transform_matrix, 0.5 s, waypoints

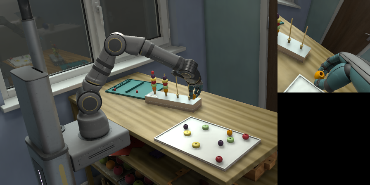R 501 -182 159, -3 31 -95, 100 9 0, 16, tips 13 25 104, 20 54 105, 6 52 105. Base. Camera -477 -1148 746, 53 76 -37, 79 -61 -12
matrix: -0.083 0.996 -0.030 0.501 0.948 0.089 0.305 -0.182 0.307 -0.003 -0.952 0.159; gripper: 0.016; thumb: 0.013 0.025 0.104; index: 0.020 0.054 0.105; middle: 0.006 0.052 0.105
base: 0.000 0.000 0.000

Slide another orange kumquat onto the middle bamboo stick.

matrix: -0.084 0.996 -0.027 0.586 0.947 0.088 0.307 -0.009 0.309 0.000 -0.951 0.216; gripper: 0.001; thumb: 0.014 0.037 0.101; index: 0.019 0.049 0.104; middle: 0.005 0.046 0.103
